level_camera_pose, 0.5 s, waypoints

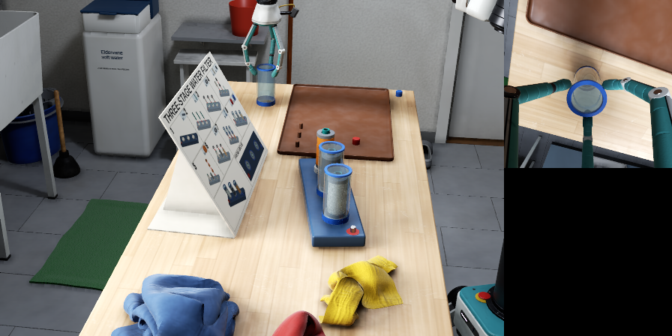R 44 717 2029, 0 100 0, -33 0 -94, 54, tips 0 -35 200, 28 15 200, -29 16 200. Base. Camera 1642, 0 46 89, 100 0 0
R511679757500600500467500406054t500500500i500500500m500500500 B500500500

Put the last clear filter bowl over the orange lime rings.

R511675757501600500468500405035t500517496i480489494m520489494
